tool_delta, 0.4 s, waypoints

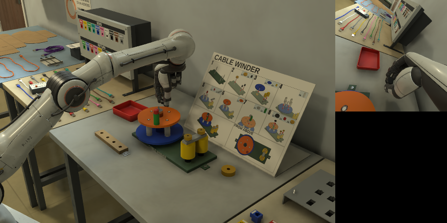R -26 622 1348, -1 100 -1, -29 1 96, 23, tips 22 43 176, 35 87 178, 9 88 178, -15 61 79, -31 59 72. Base. Camera 700, -1 45 89, 100 2 0

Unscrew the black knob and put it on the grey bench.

R496507555499498502485t501516496i498491497m500494498r500500500l501500500 B500500500
